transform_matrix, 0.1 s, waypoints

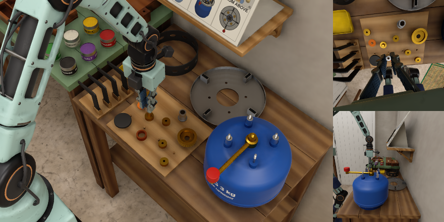R 473 104 121, 0 0 -100, 21 -98 0, 14. Camera -5 -518 1214, 38 43 -82, 73 -68 -2
matrix: 0.978 0.208 0.002 0.473 0.208 -0.978 0.004 0.104 0.003 -0.003 -1.000 0.121; gripper: 0.014

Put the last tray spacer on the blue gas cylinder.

matrix: 0.978 0.207 -0.001 0.468 0.207 -0.978 0.001 0.040 -0.001 -0.002 -1.000 0.161; gripper: 0.000
